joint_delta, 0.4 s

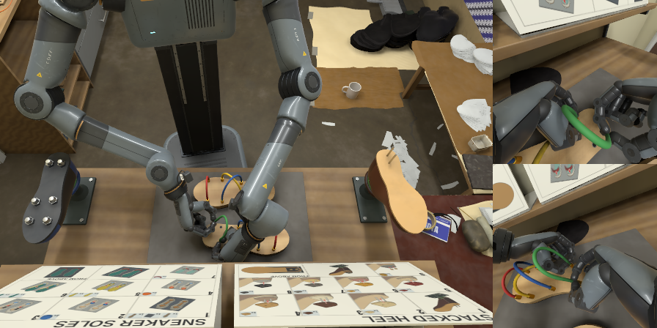R joints 30 42 -74 97 -3 -34 149, 535 3 68, 14 80 -59, 84 -41 -36, 0, tips 17 37 109, 24 51 110, 6 45 64, -14 43 56. L joints 44 21 -49 61 76 -54 7, 592 8 47, -46 -32 -83, -81 53 24, 0, tips 17 -35 106, 24 -49 107, 6 -44 70, -13 -41 62. Torso joints 729. Base. Camera 866 6 998, -47 12 -87, 19 98 3

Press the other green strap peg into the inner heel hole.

R500501500503500499500501t502514492i499486490m500500500r500499500 L495510500524491493520503t501504501i501487502m500500504r500501504 B500500500
